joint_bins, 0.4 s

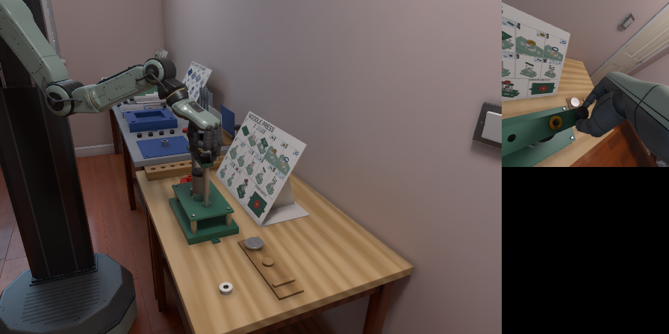R joints -51 27 87 -5 -76 4, 504 524 1012, 4 -2 -100, 70 72 2, 17, tips 18 31 149, 20 81 150, 8 54 83, -14 51 74. Torso joints 765. Base. Camera 1431 277 1397, -84 36 -40, 38 93 3

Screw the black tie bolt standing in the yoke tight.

128 128 128 128 128 128 19 113 135 128 143 121 128 128 128 128 128 128 128 128 128 128 128
